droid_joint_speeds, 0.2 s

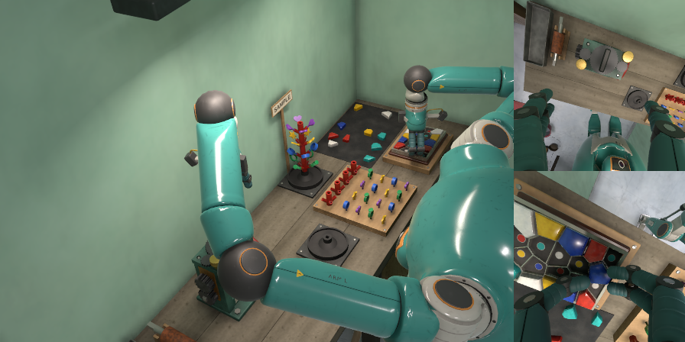R joints -39 68 63 129 -91 94 87, 216 -512 44, -1 0 -100, -25 97 0, 21, tips 0 -20 129, 12 18 131, -12 17 131. L joints 130 49 -62 80 -72 114 -23, 501 79 308, 0 0 -100, 0 -100 0, 126, tips 0 75 145, 12 -74 147, -12 -74 147. Torso joints 401. Base. Camera 78 821 1080, 34 -70 -63, -93 -34 -13

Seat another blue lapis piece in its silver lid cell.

[0.00, 0.00, -0.04, 0.00, -0.02, -0.03, 0.00, 0.95, 0.000, 0.000, 0.000, 0.000, 0.000, 0.000, 0.000, 0.000, 0.000, 0.00, 0.00, 0.00, 0.00, 0.00, 0.00, 0.00, 0.00, 0.000, 0.000, 0.000, 0.000, 0.000, 0.000, 0.000, 0.000, 0.000, 0.000, 0.000, 0.000, 0.00]
